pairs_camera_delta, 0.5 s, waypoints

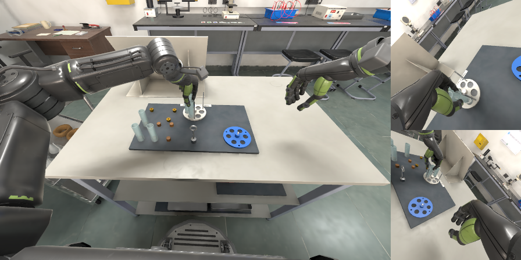R 294 -78 399, 0 66 75, -47 -66 59, 16, tips 15 31 124, 22 62 125, 4 62 125, -13 62 121, -28 65 109. L -19 -114 542, 0 67 74, -46 66 -59, 9, tips 15 -30 124, 16 -64 125, 7 -45 62, -10 -43 56, -22 -42 50. Base. Head 2 48. Camera 1274, 0 -67 -74

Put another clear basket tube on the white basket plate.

R: position x=+0 y=+0 z=+0 rotation rx=+0.1 ry=+0.1 rz=-0.1 grip=-1 thumb thumb_x=+0 thumb_y=-1 thumb_z=+0 middle middle_x=+0 middle_y=+0 middle_z=+0 little little_x=+0 little_y=+0 little_z=+0 | L: position x=-1 y=+4 z=+4 grip=-9 thumb thumb_x=+1 thumb_y=-11 thumb_z=-3 index index_x=+1 index_y=+10 index_z=-3 middle middle_x=+0 middle_y=+0 middle_z=+0 ring ring_x=+0 ring_y=+0 ring_z=+0 little little_x=+1 little_y=+1 little_z=+1 | base forward=+0 left=+1 turn_left=+0.0
